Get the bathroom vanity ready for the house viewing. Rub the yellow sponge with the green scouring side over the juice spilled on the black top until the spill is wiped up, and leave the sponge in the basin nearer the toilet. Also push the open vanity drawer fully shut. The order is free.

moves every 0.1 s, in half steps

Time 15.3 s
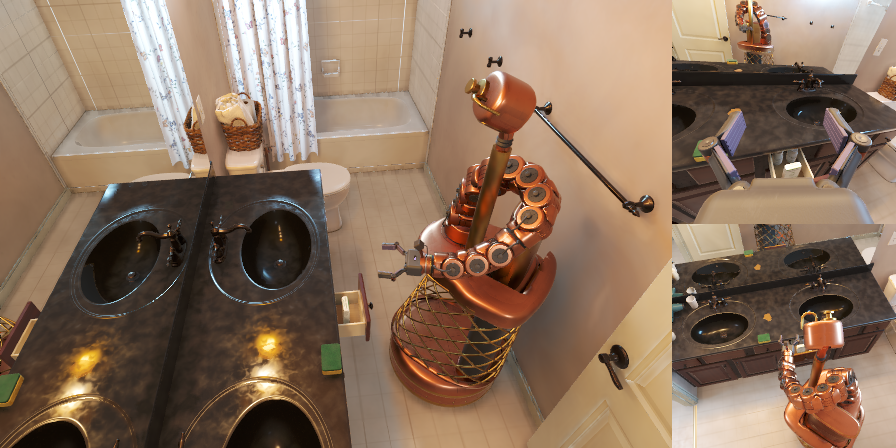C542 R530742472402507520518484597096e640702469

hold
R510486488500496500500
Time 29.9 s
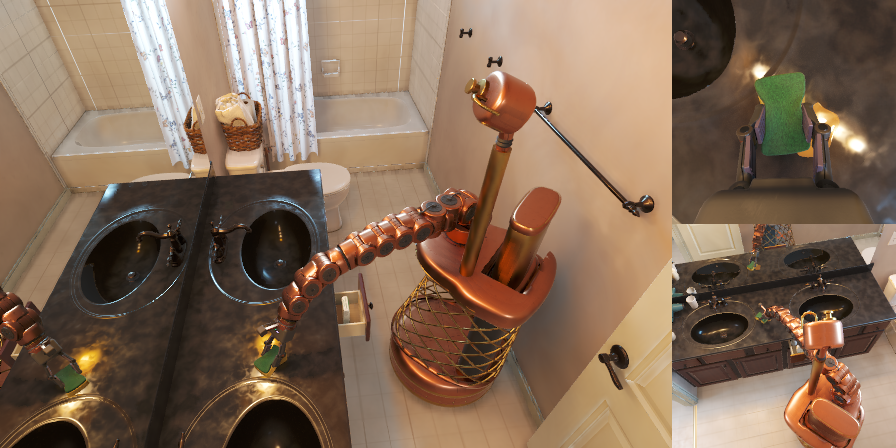C542 R439808425460581457430503571044e514737480

R477522538
R467510554
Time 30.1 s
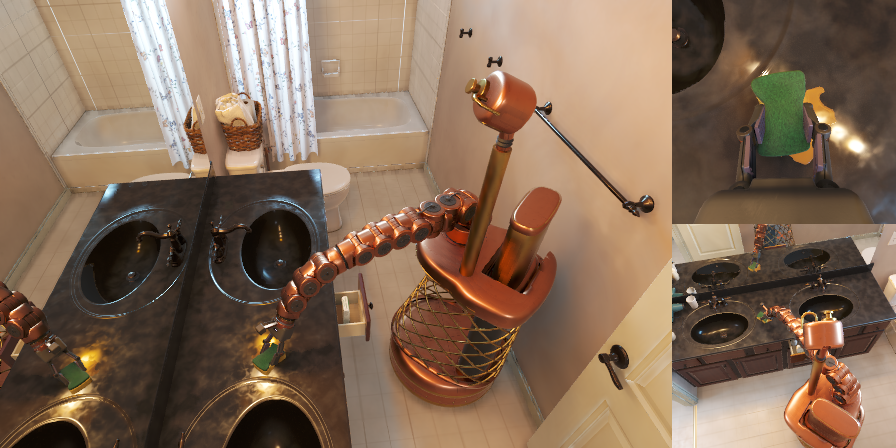C542 R437810429460581456430503571044e513739482

R458504568
R461504566
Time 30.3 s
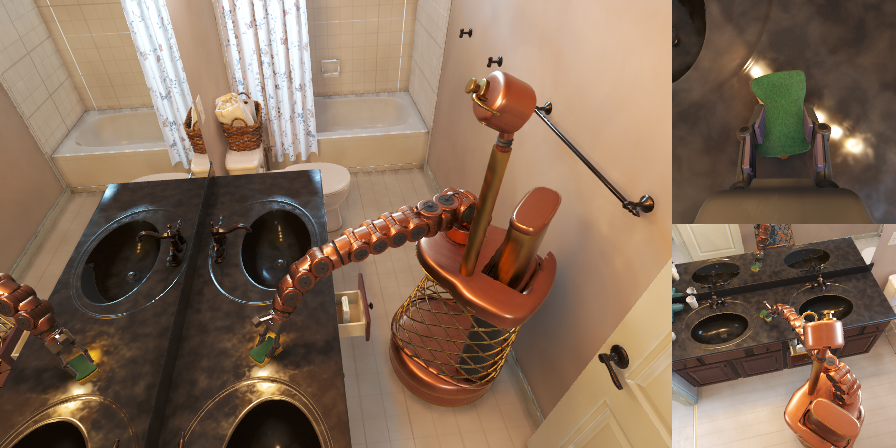C542 R434810434460580456430504571044e510739486

R476504550
R497504526
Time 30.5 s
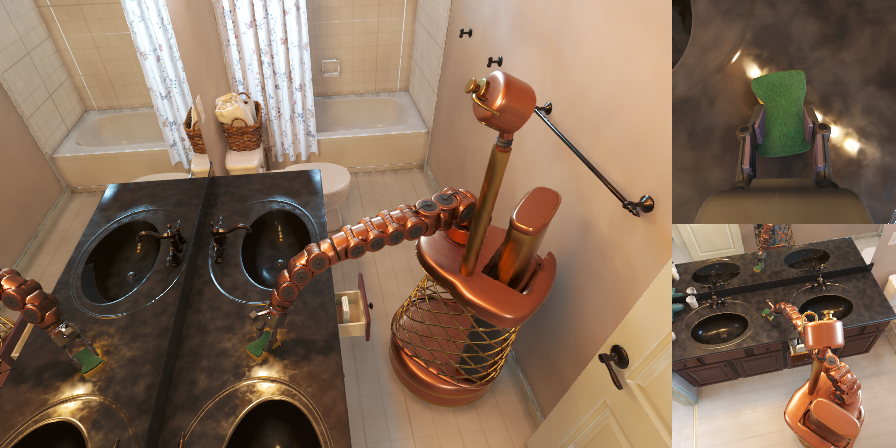C542 R431810440460580456430504571044e508740490

R525504492
R547502468
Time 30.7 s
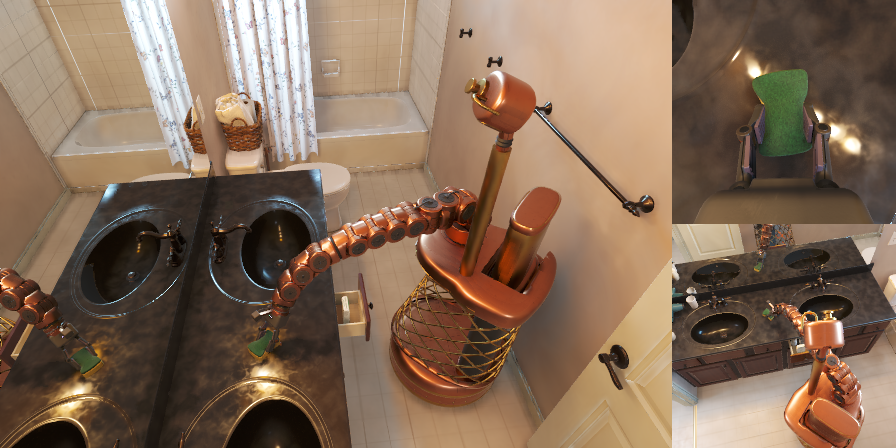C542 R433810439459580456430503572044e509737491

R557502449
R555504453
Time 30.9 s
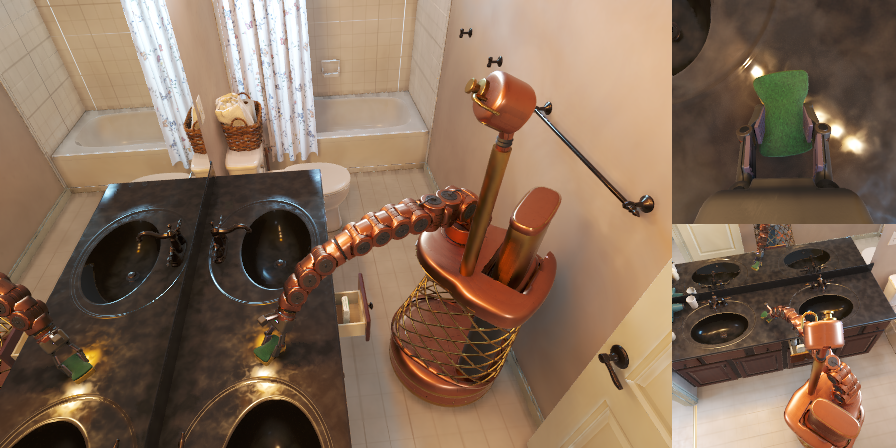C542 R439810434459580456430503571044e512733487

R533502477
R507502505
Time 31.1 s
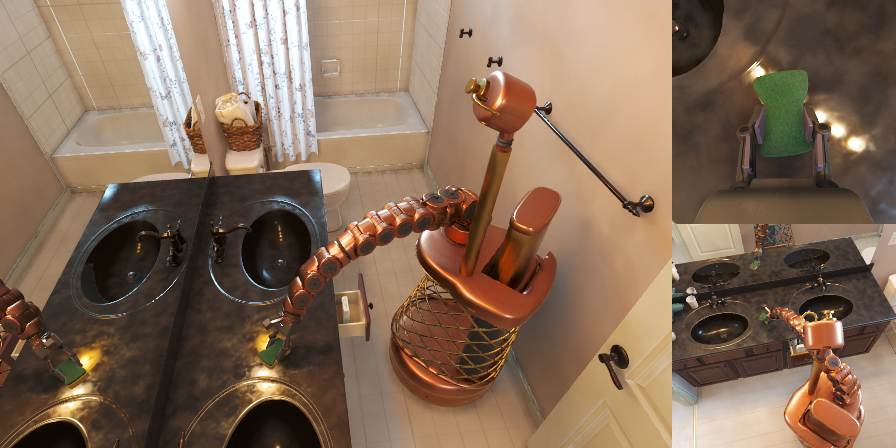C542 R442810432459580457430503571044e514731485

R478502533
R461502553
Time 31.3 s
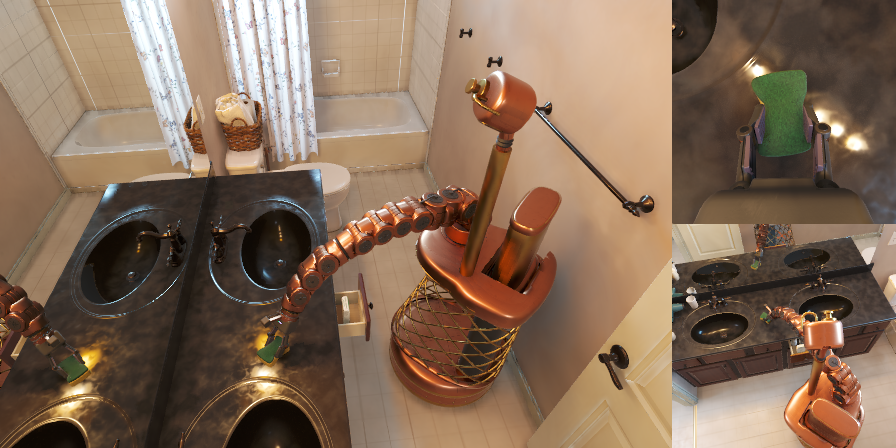C542 R440810436460580457430503571044e513731487

R451502564
R454500565
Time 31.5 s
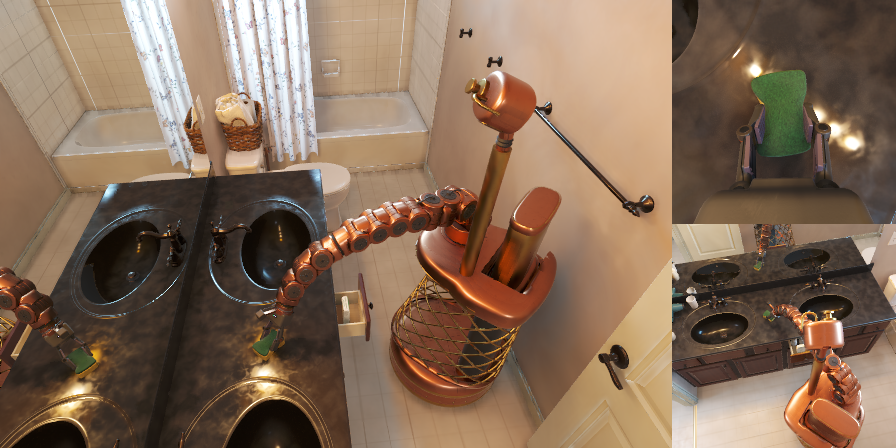C542 R435810442460581457430503571044e510733491

R464486576
R476468586
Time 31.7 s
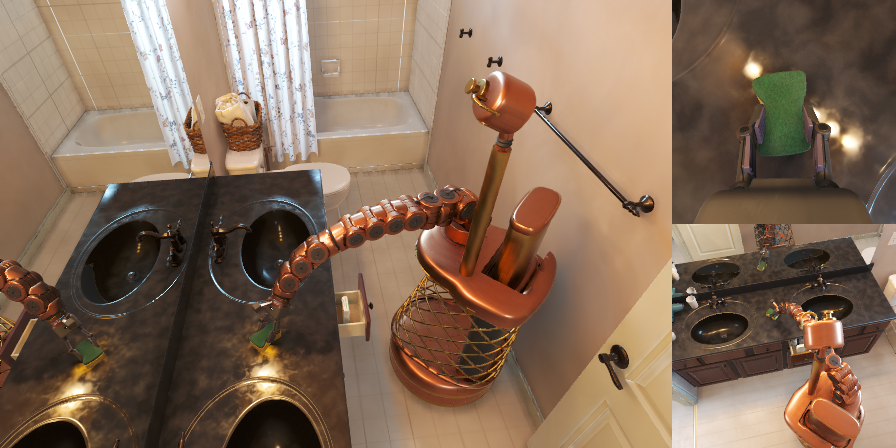C542 R431808451460581457430503571044e508733496

R487454591
R494450588
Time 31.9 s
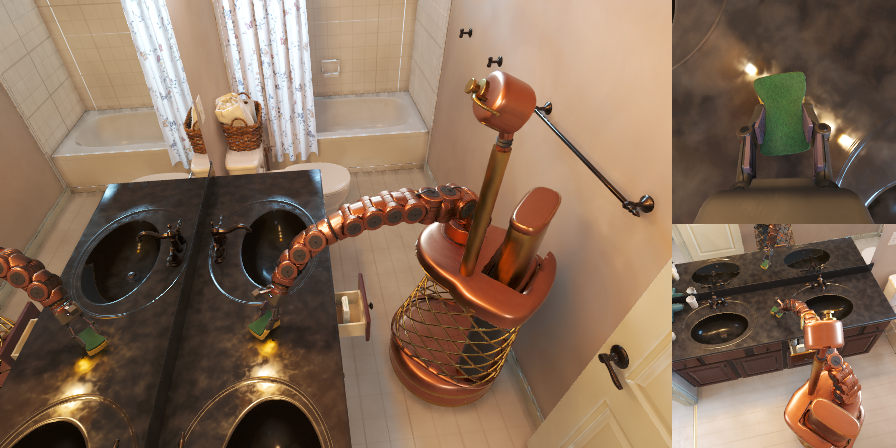C542 R431804460459580457430503571044e507727503

R494458574
R496464555
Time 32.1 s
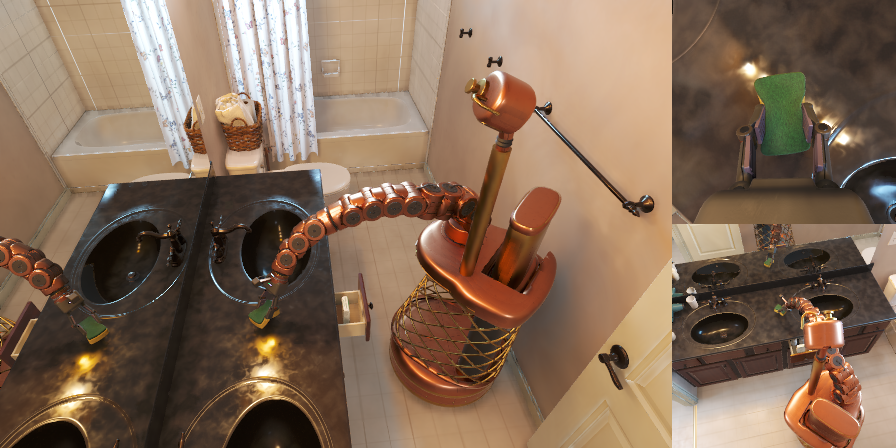C542 R430799467459580456430503571044e507722509

R500484531
R499494512
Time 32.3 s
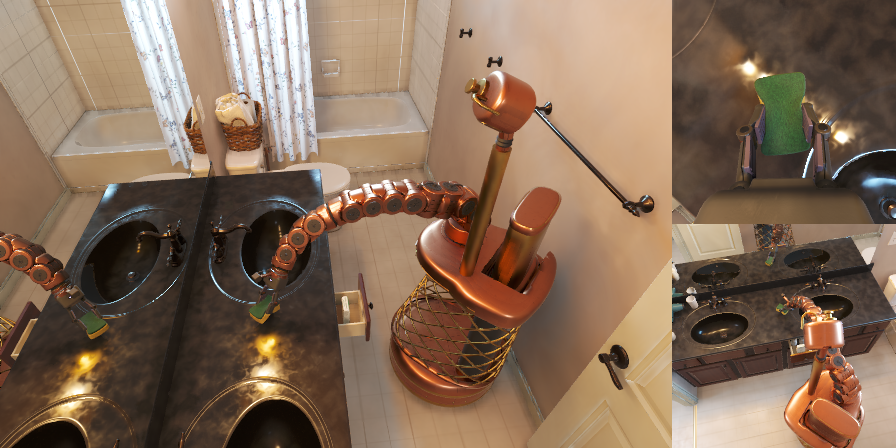C542 R430798470460580457430503571044e507720512

hold
hold
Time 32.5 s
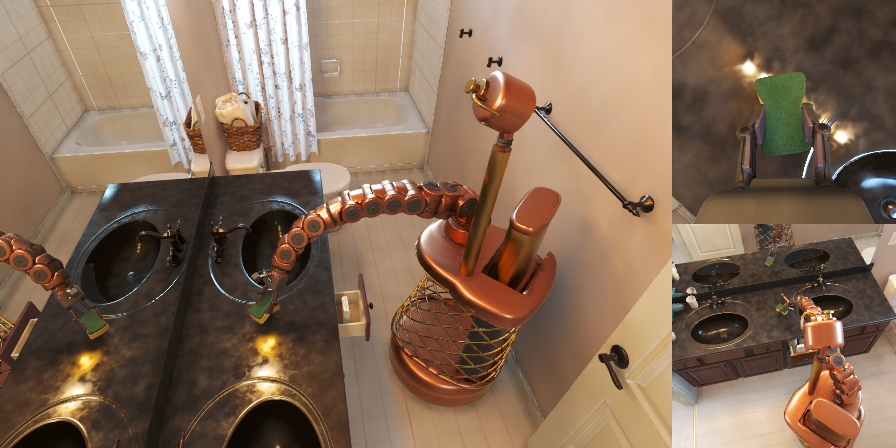C542 R430798470460581457430503571044e507720512

hold
R503498525502502499500
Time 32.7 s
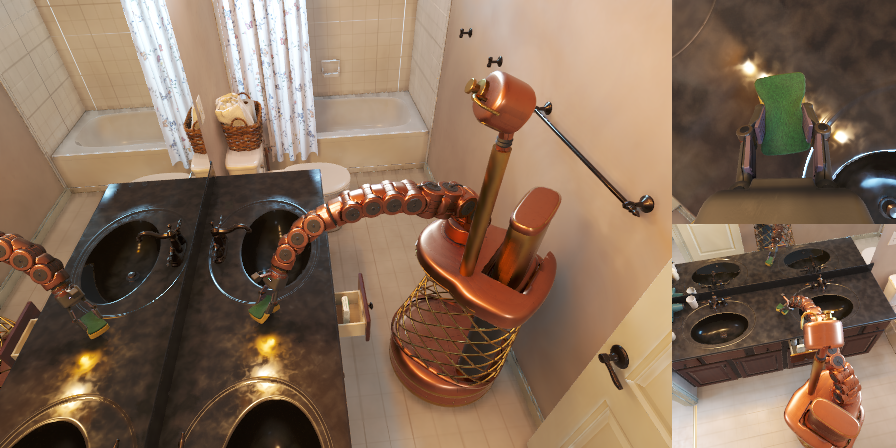C542 R430798470460581457430503571044e507720512

R505496551502506499500
R505492578502508499500
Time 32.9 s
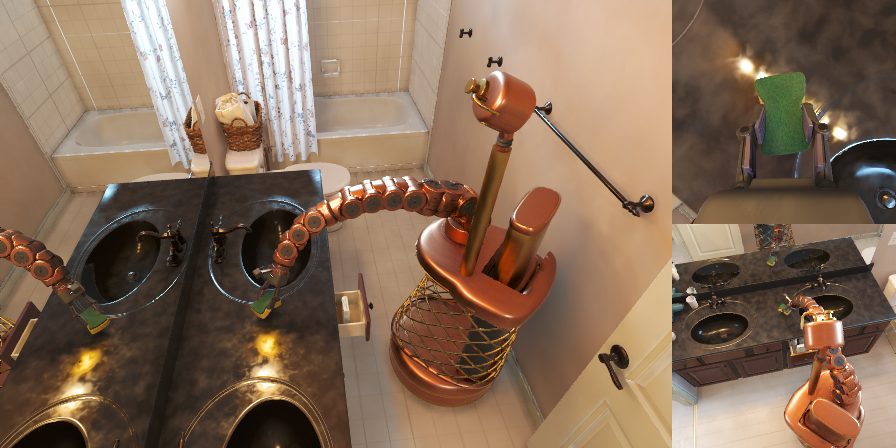C542 R431798477459581458432503573044e507718515

R503490592504510498500
R506494602504512496500
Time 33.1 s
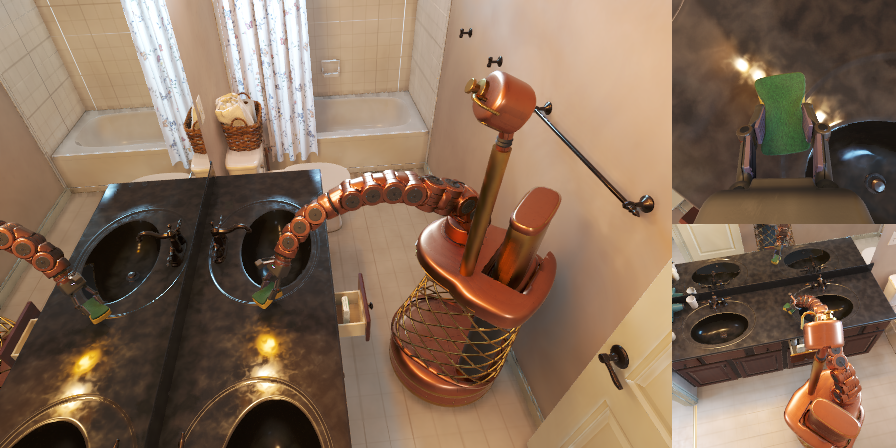C542 R431797487458582461435502576044e508714522

R508494606504512496500
R509492607504512498500
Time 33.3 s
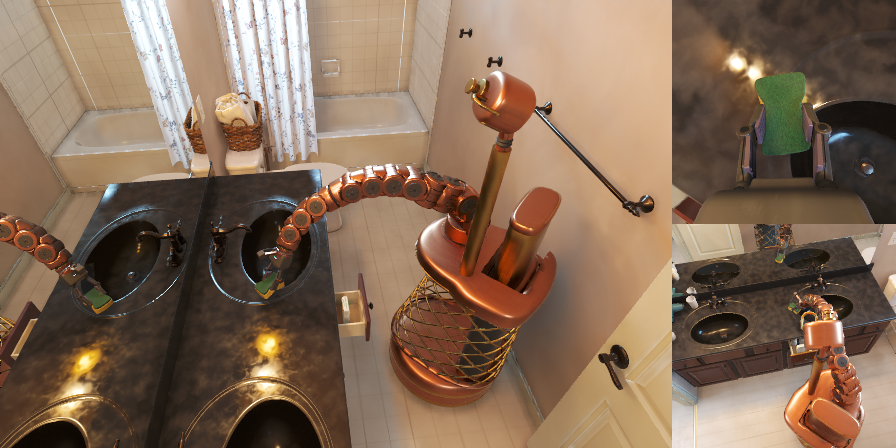C542 R432796498457583464438502579044e509712528

R509492607504512498500
R507494608504512496500
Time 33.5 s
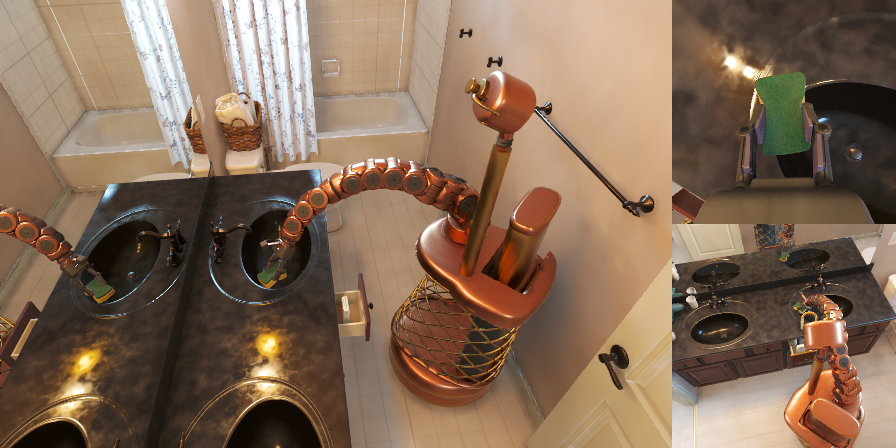C542 R433795509456583467442502581044e510709536

R505494609504512496500
R505500609505512497500
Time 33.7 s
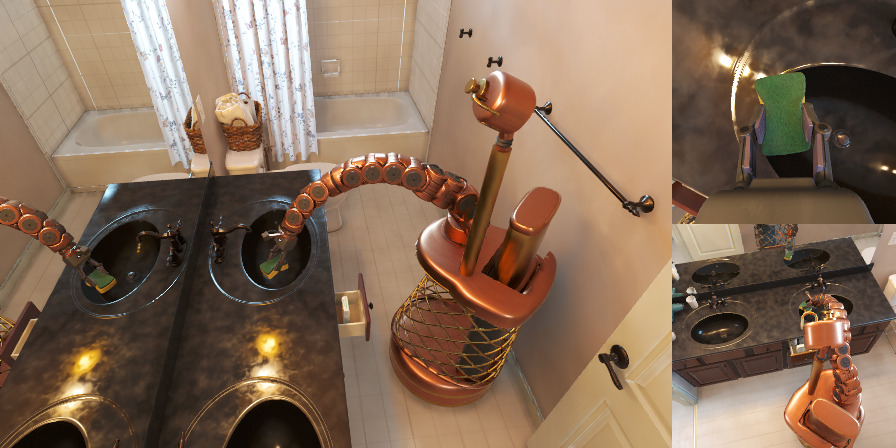C542 R434795518456584469445501583044e511707543

R505512605505512497500
R501534596503512496500e501526551
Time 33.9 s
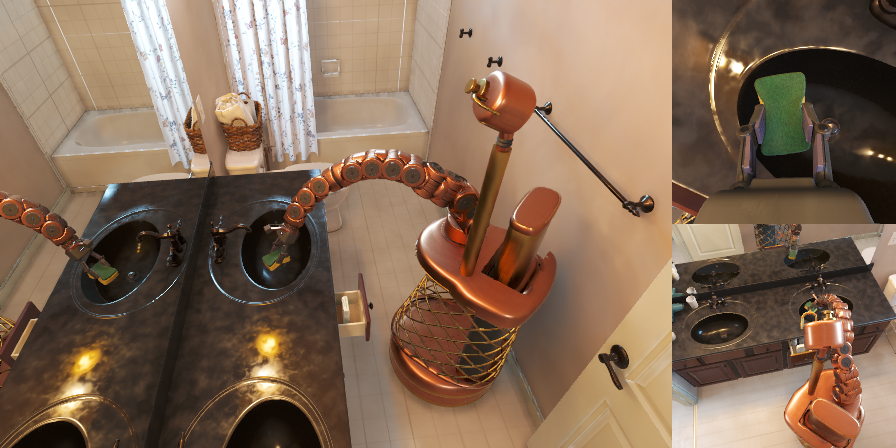C542 R434796529455585472448501586044e511707549

R497556584504510498500e495548540
R493580562
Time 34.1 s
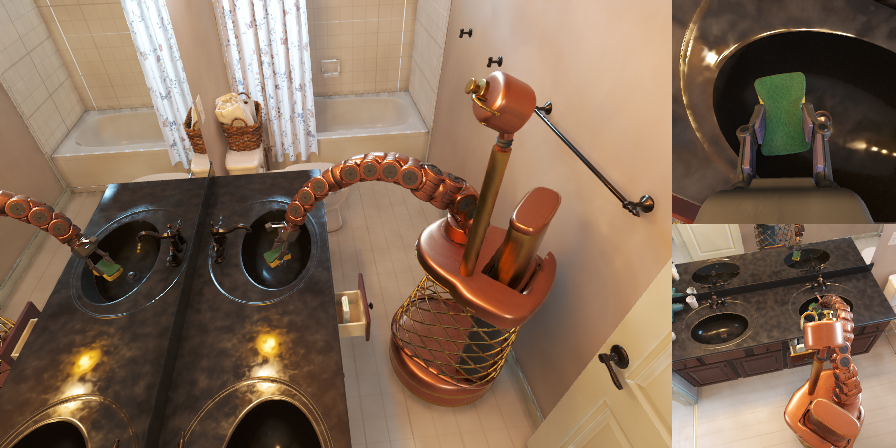C542 R434801538455585474451500587044e511712554

R491594540
R489602523502502499500
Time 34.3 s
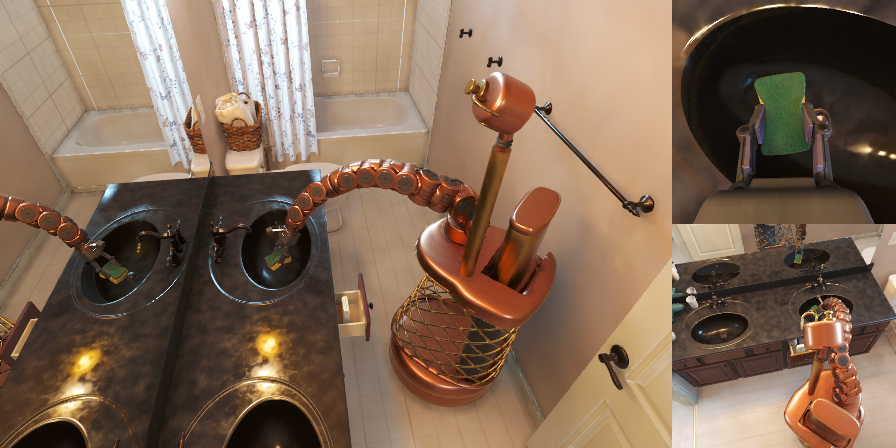C542 R433814543455586475452500588044e509720556

R488602517
R493598508
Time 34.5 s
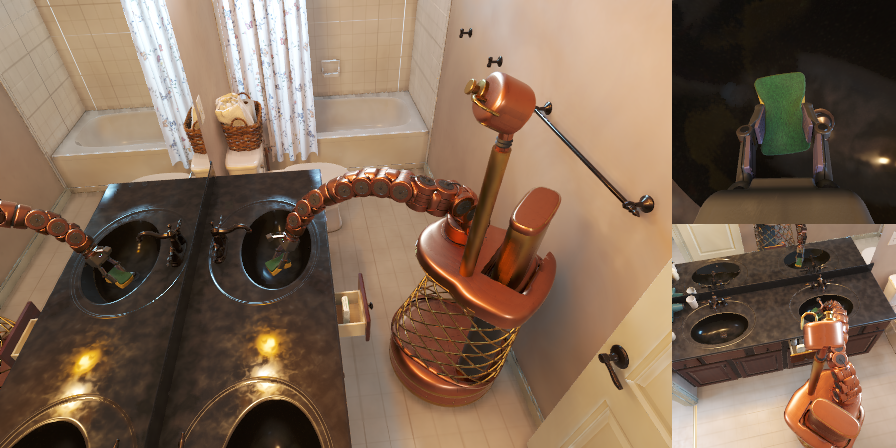C542 R431825545455586475453501588044e506730555

R493582504
R496564502
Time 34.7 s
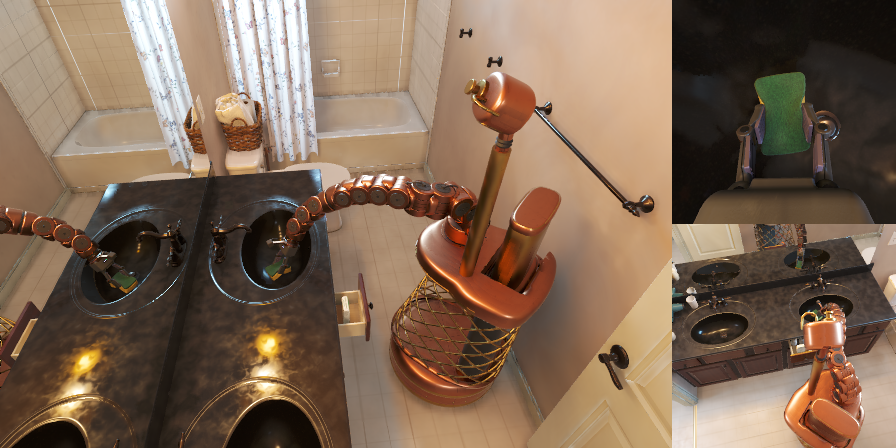C542 R431833546455586476453500588044e505738554

R502550499
R503526496
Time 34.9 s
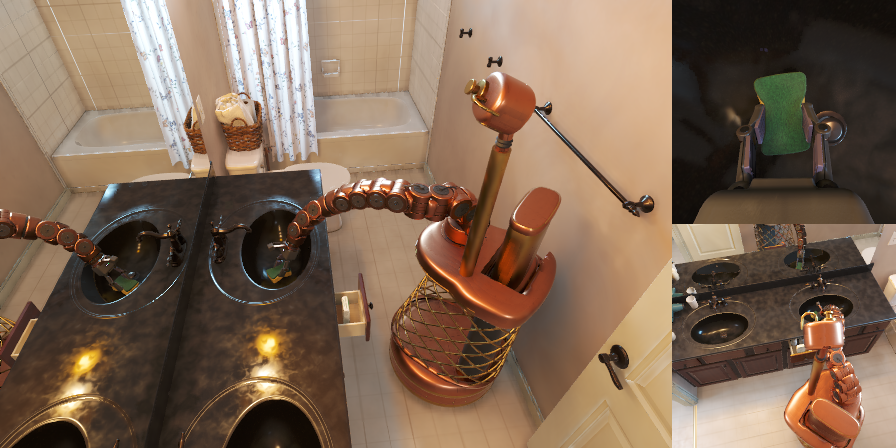C542 R431837546455586476453500588044e504743553

R501508497
hold
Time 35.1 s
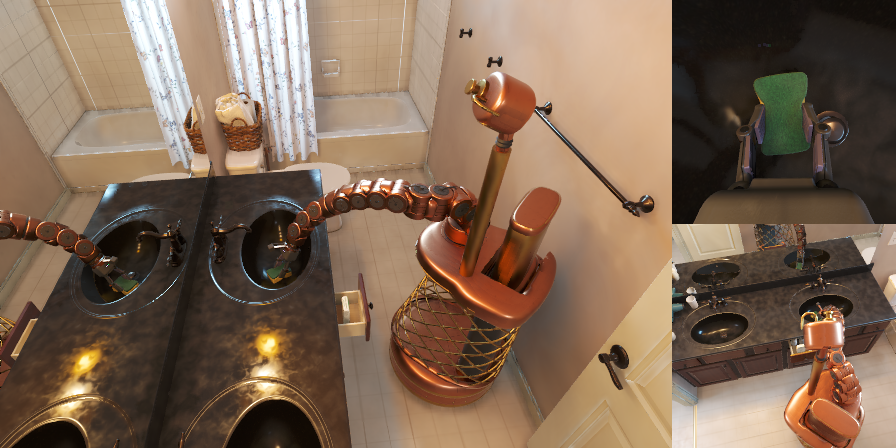C542 R431838546455586476453500588044e504744553

hold
R500502500500500500540
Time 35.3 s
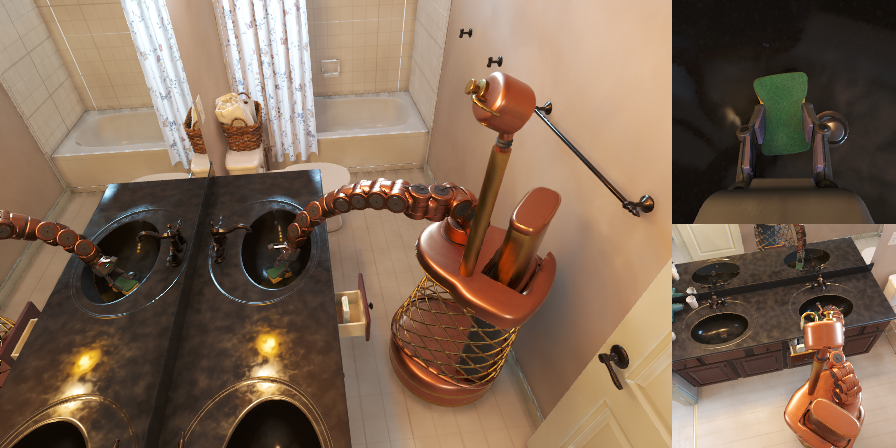C542 R431838545455586476453500588044e504744553

hold
hold
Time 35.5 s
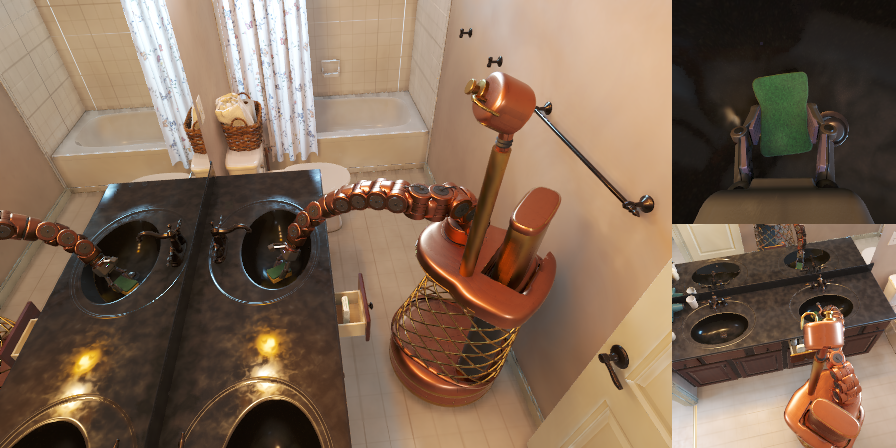C542 R431838545455586476453500588057e504744553

hold
hold
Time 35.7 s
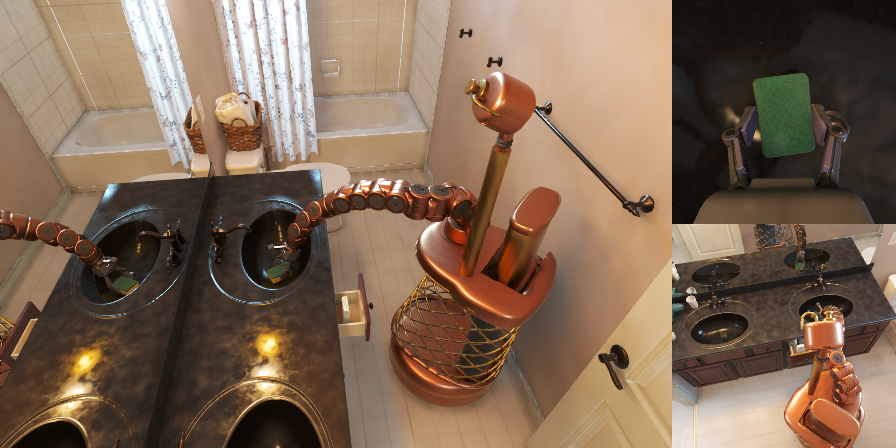C542 R431838545455586476453500588071e504744553

hold
R500498500
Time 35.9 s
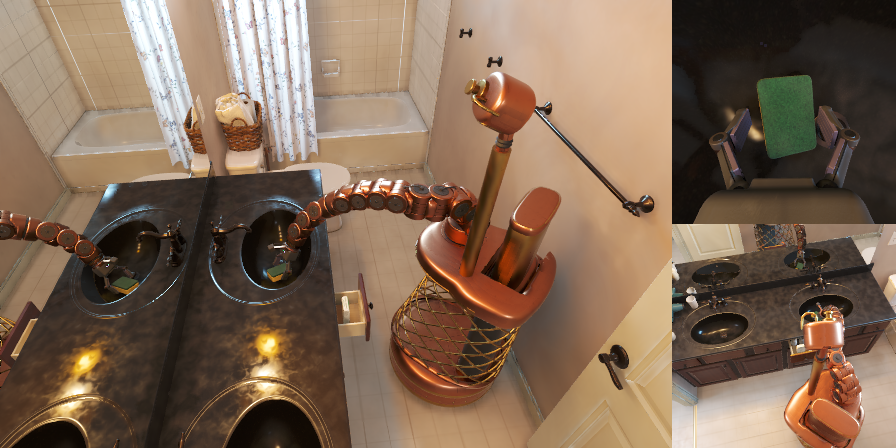C542 R431838545455586476453500588084e504744553

hold
R500486500
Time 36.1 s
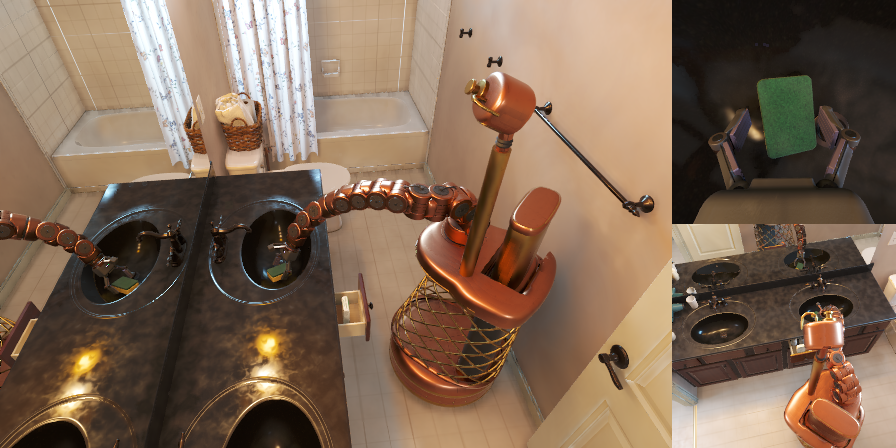C542 R431838545455586476453500588084e504744553

R500462500e504470500
R507432501e515440508
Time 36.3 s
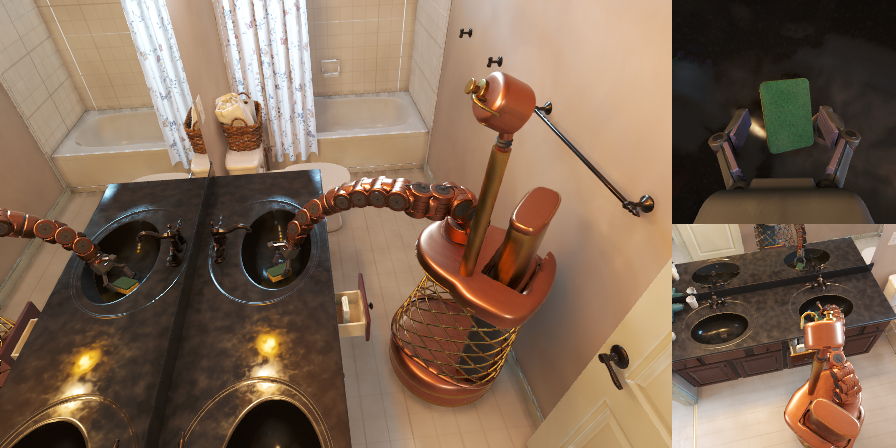C542 R431834545455586476453500588084e505741553

R517410503
R529404510
